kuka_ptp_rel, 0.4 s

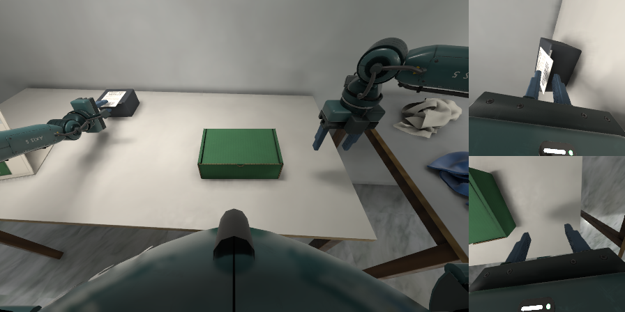R joints 111 56 -111 109 -80 82 -129, 437 -257 138, 1 0 -100, -1 -100 0, 68. L joints 77 54 -109 54 -79 -14 91, 709 501 78, 97 3 -25, -25 -1 -97, 23. Torso joints 325. Base. Head 0 49. Camera 107 0 470, 66 0 -75, 0 -100 0

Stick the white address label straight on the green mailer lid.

L: PTP_REL {A1 -0.03, A2 -1.37, A3 -0.33, A4 -2.37, A5 -4.07, A6 0.15, A7 4.73}
